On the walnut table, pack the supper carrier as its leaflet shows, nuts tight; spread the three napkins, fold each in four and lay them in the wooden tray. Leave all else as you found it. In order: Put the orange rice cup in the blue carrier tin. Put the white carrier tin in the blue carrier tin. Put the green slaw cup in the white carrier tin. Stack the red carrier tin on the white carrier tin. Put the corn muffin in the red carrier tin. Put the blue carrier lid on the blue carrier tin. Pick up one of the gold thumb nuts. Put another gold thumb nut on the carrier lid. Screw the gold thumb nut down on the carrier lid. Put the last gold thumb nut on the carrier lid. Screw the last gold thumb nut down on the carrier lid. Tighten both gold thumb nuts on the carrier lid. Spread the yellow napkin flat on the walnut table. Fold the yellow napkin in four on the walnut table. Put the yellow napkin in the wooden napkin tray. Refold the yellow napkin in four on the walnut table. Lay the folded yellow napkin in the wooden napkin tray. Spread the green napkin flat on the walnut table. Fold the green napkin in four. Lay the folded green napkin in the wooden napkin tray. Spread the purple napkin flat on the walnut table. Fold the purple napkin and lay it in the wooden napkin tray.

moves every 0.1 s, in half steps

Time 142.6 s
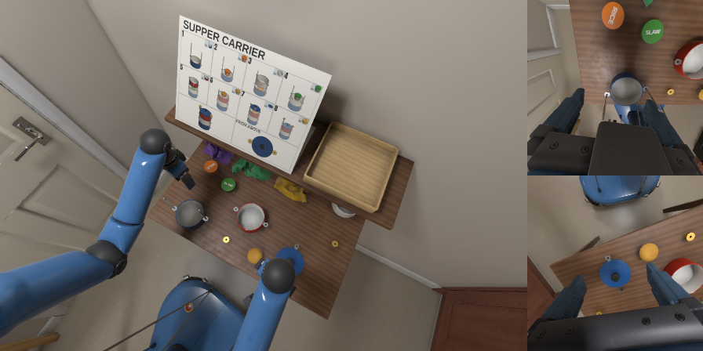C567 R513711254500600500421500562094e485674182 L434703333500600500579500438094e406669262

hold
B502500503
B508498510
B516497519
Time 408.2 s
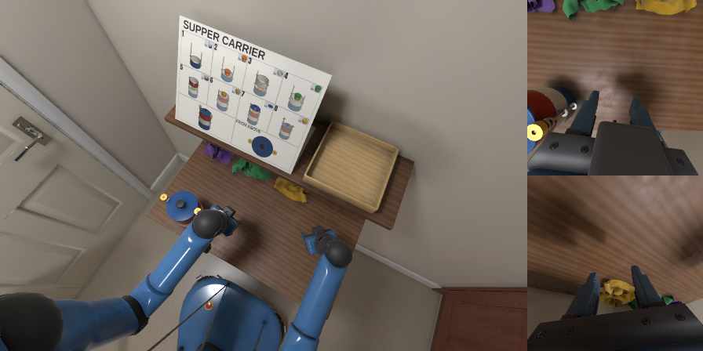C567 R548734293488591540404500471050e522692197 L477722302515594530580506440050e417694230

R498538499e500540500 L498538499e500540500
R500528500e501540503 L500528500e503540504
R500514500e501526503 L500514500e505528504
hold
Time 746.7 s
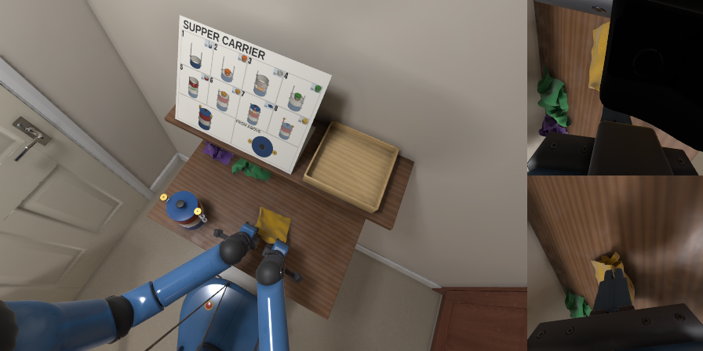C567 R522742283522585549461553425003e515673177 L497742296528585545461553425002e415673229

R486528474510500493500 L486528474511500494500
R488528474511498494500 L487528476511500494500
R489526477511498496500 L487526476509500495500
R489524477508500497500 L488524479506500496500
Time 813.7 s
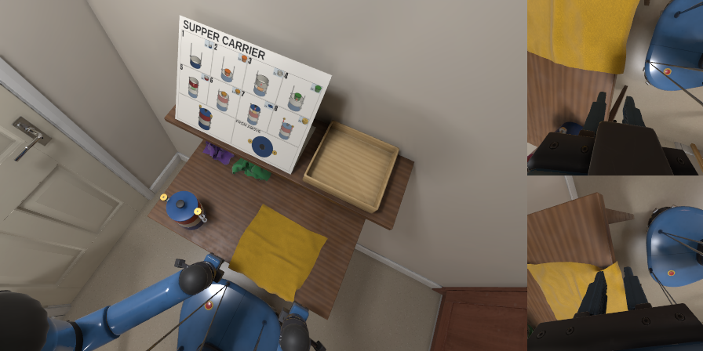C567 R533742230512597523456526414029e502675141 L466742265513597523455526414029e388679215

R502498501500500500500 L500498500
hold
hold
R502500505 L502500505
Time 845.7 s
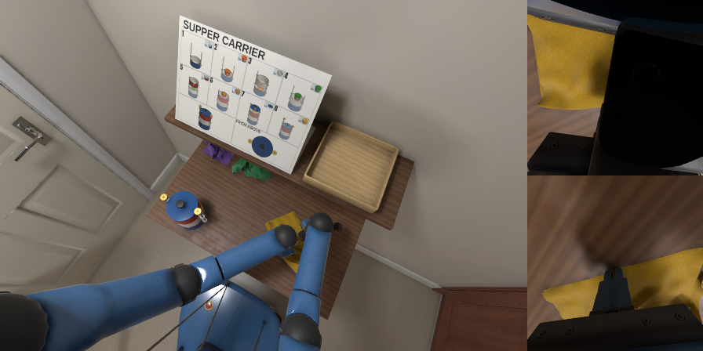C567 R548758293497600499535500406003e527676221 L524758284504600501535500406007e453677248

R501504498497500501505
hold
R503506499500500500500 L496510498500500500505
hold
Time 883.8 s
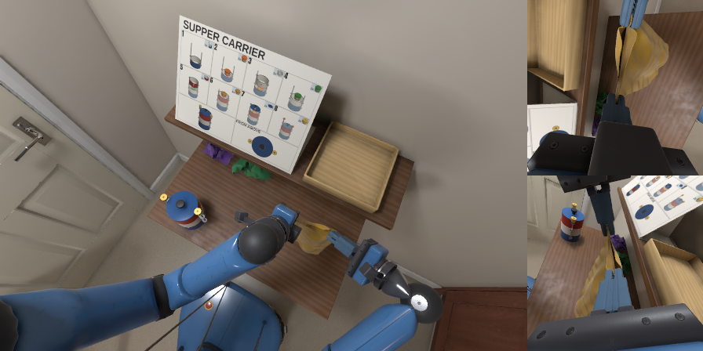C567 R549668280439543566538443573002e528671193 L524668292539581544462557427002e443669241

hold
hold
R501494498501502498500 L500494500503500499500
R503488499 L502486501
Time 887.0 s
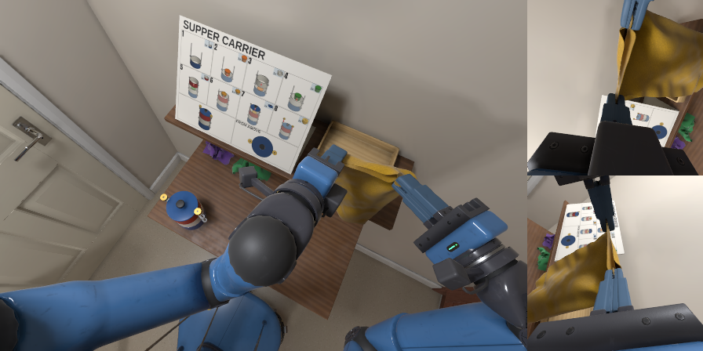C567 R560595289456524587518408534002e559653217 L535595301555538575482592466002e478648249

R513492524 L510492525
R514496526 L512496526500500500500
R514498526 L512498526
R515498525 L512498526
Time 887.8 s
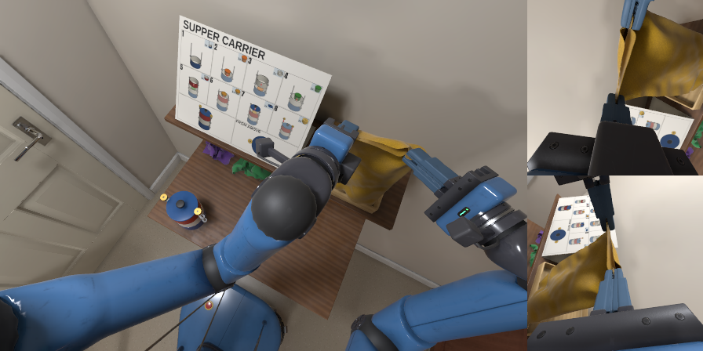C567 R565594300456525586518408536002e561648223 L541594312555539574482592465002e480644257

R514498526 L512498526
R513498524 L510498525499500502500
R511498518 L510498520
R508498515498502499500 L508498515
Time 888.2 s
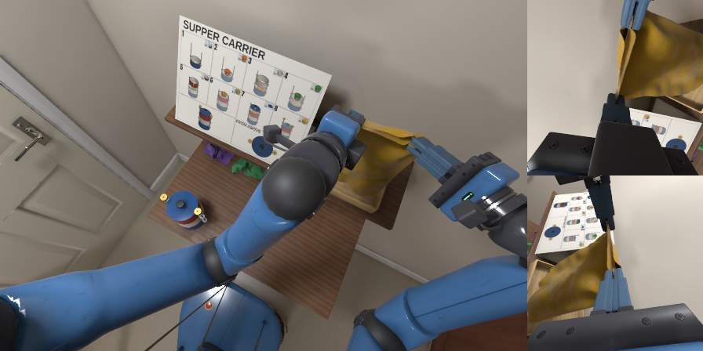C567 R569594306456525586518409536002e562646225 L544593318554540574481592464002e481642260

R507498510 L504498511
R505498504500500500500 L502498505
R502498501
hold
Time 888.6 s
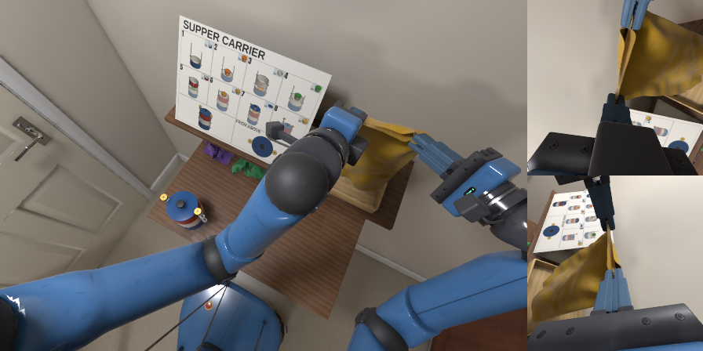C567 R569593307456525586518409536002e563645226 L545593319554540574481592464002e481641261

hold
hold
hold
hold
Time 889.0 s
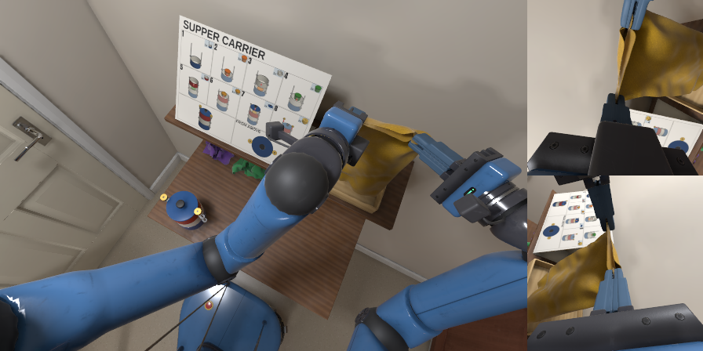C567 R569593307456525586518409536002e563645226 L545593319554540574481592464002e481641261

hold
hold
hold
hold
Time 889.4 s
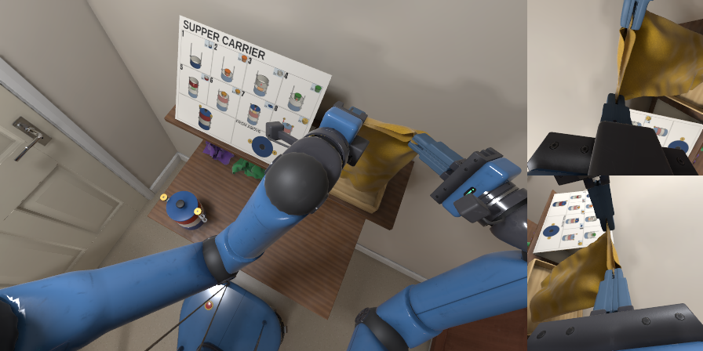C567 R569593307456525586518409536002e563645226 L545593319554540574481592464002e481641261

hold
R500502500 L497502501
R498504499 L497504501498500499500
R497510501 L496508500
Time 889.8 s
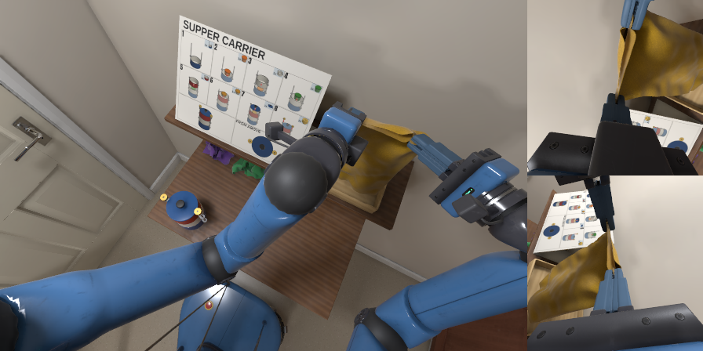C567 R569594307456525586518409536002e562645226 L545594319555540573482591464002e480642261

R497514501497500501500 L494514499
R496518500 L493518501499498502500
R494520499 L493520501
R493520501 L493520501499500502500
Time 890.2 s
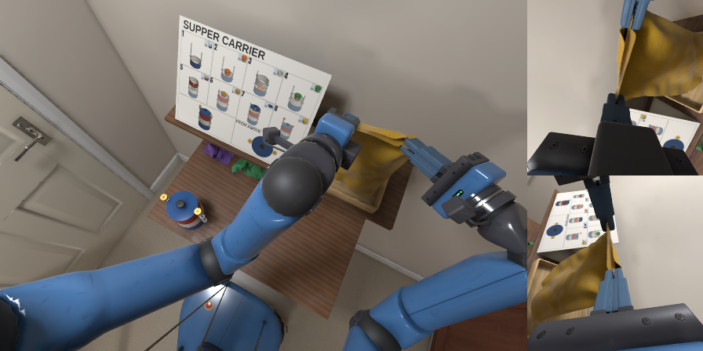C567 R568598308456526586519409537002e560647225 L543599320554541574481591463002e478644260

R495520502499502502500 L493520501
R496522500 L492520503497500501500
R494522499498500499500 L492522503
R493522501498500499500 L493522501
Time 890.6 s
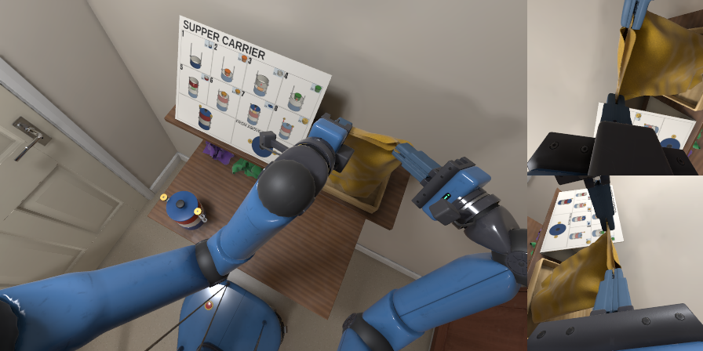C567 R566603308456527586520410538002e558650223 L542603320554543573480590462002e475647260

R495522502497500501500 L495522502
R498520504 L496522503497500501500
R500522504497500501500 L497522505
R503524508 L502522510497500501500
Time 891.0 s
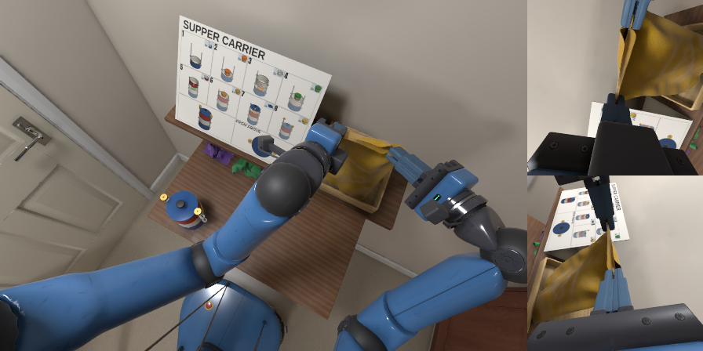C567 R566608309455528585520411540002e555652222 L542608321554544572480590461002e472650259

R506522511497502501500 L506522511497500501500
R507522514497502501500 L507522514496500503500
R508522515497500501500 L506522516
R510522516496500503500 L508522517497500501500
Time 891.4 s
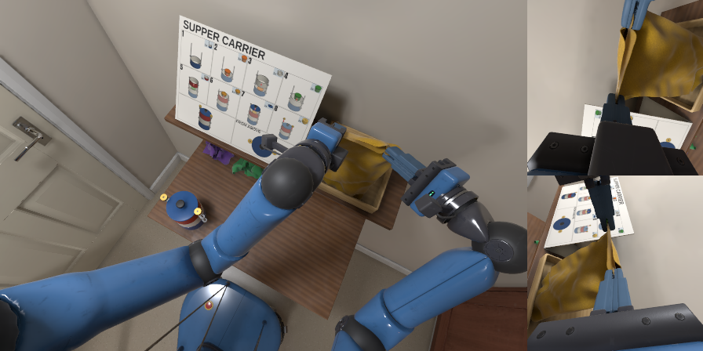C567 R567613312455529585521411541002e554653222 L543613324553546571479589459002e471650260

R511522518495500502500 L509522518497500501500
R515522520495500502500 L512522521496500503500
R516522523 L514522522496500503500
R514522522496502503500 L513522524497500501500
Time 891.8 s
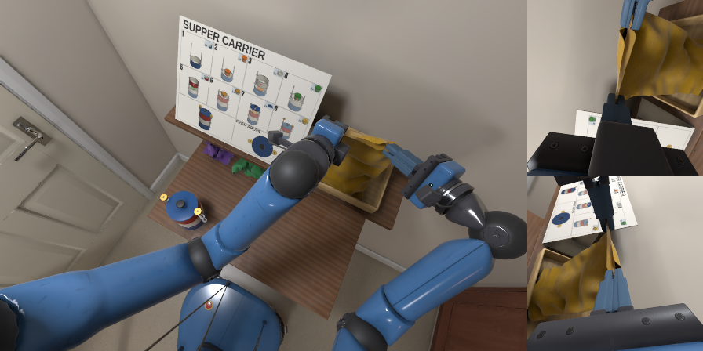C567 R571619317454531583523413544002e555652224 L546619329552549570477587456002e471650261

R514522522495502502500 L511522523497500501500
R514522522495500502500 L512522521497500501500
R514522522495500502500 L513522524496500503500
R514522522 L513522524496500503500
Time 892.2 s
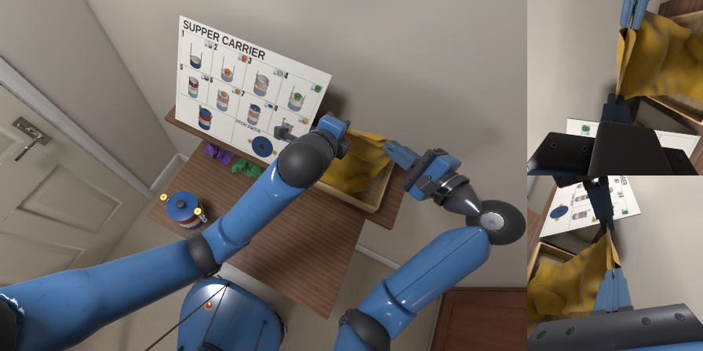C567 R574624323454533582524416548002e556650226 L549624335552551569476585454002e470649263

R516522523495502502500 L514520522497500501500
R516522523495502502500 L514522522497500501500
R514522522495502502500 L513522524496500503500
R514524522495500502500 L511522523496500503500
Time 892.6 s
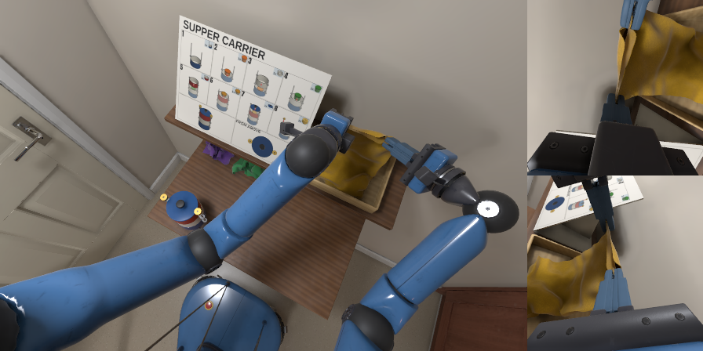C567 R577629328454535581526418551002e557647228 L553629340551554567475584452002e471648266

R514522522495500502500 L510522520497500501500
R513522519 L511522518497500501500
R510524516495502502500 L510522516497500501500
R510524511494502504500 L509522513495500502500
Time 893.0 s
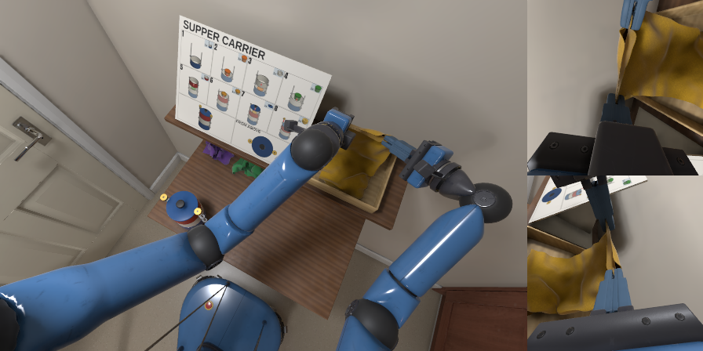C567 R579634332453537580528420554002e558645230 L555634344550556566474582450002e471646267

R511522510494500504500 L508522511
R511522510492500503500 L507524510497500501500
R508524511492500503500 L507524510497500501500
R507522510495500502500 L507520510496498503500
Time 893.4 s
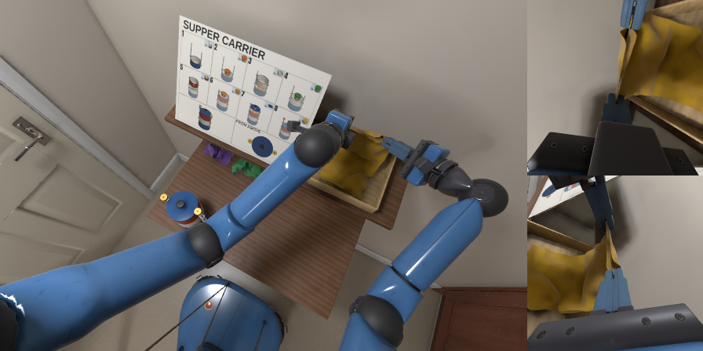C567 R581640335451540578530424558002e560642232 L557639346550558564473581448002e472646269

R506518507495502502500 L505518509
R505512504 L504512506
R504506502497500501500 L501506503
hold
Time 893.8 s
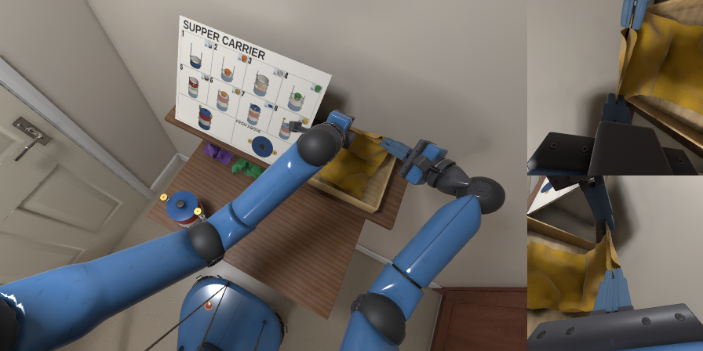C567 R582642336451541577531426560002e560641233 L558642348549559564473580447002e472645269

R501500498 L498500499
hold
hold
R501502498 L499502497497500501500
R499504497497500501500 L499504497
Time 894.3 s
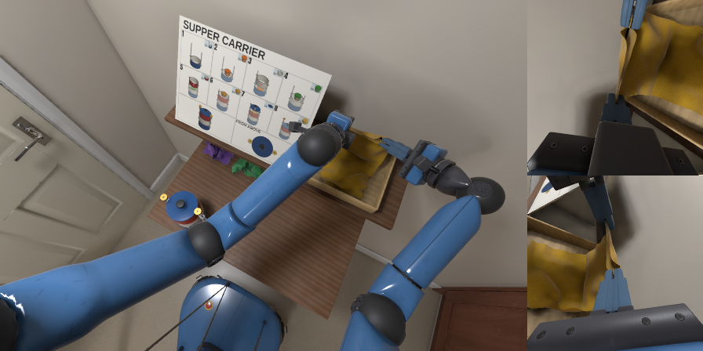C567 R582643335451542577531426560002e560641233 L558642347549560564473580446002e472645269

R498508495496500503500 L498508495
R497512492495500502500 L497514492497500501500
R498518490492502503500 L496518489496500503500
R497520488492502503500 L494520489496500503500
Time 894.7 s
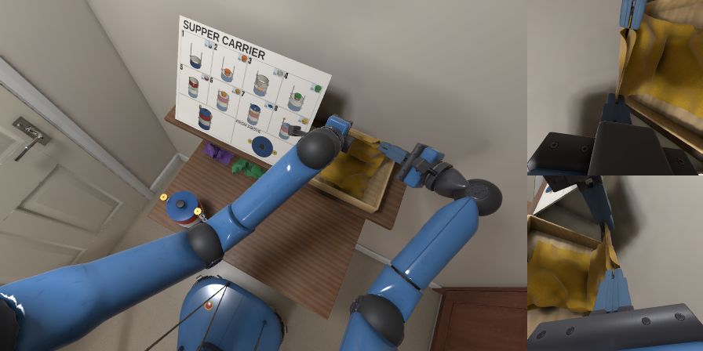C567 R582645334451544575533429563002e560642233 L558645346548561563472579445002e471646268

R495522487492500503500 L494520489496500503500
R495520487492500503500 L495520487496500503500
R497518483492500503500 L494518484496500503500
R494518480491500505500 L493520481
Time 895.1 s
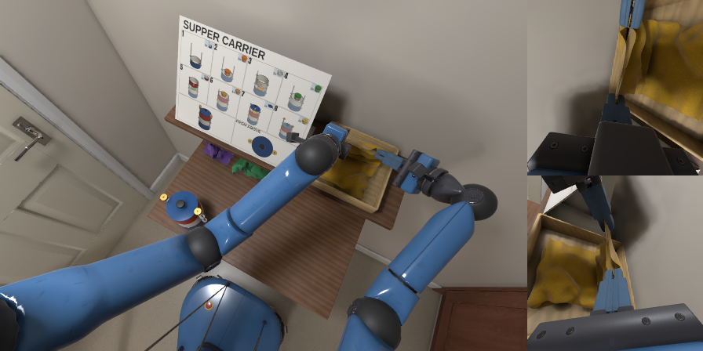C567 R581650331449547572535434567002e559644231 L556650343547564561470576443002e470648267

R490520478491500505500 L492520479496498503500
R491518476492502503500 L492518479496498503500
R491516476493502501500 L492516479496498503500
R491518476492500503500 L490518478
